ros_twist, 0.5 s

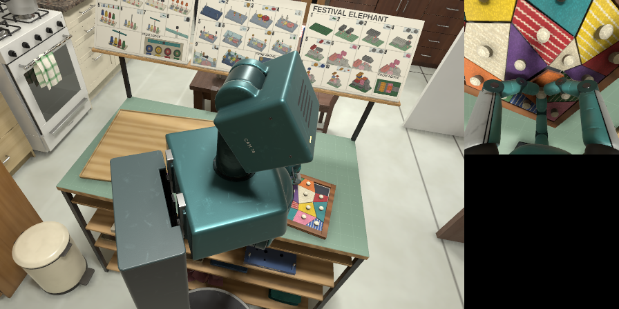R 407 349 33, 0 -1 -100, -80 60 0, 11, tips 0 -14 135, 11 6 136, -13 8 136. Base. Camera -100 -290 965, 28 65 -71, 94 -32 8

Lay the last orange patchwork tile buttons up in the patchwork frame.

twist: {linear: {x: -0.002, y: 0.000, z: -0.029}, angular: {x: 0.02, y: 0.00, z: -0.02}}
gripper: {position: 0.000}
thumb: {thumb_x: 0.000, thumb_y: 0.000, thumb_z: 0.000}
index: {index_x: 0.000, index_y: 0.000, index_z: 0.000}
middle: {middle_x: 0.000, middle_y: 0.000, middle_z: 0.000}
cmd_vel: {linear: {x: 0.000, y: 0.000}, angular: {z: 0.000}}
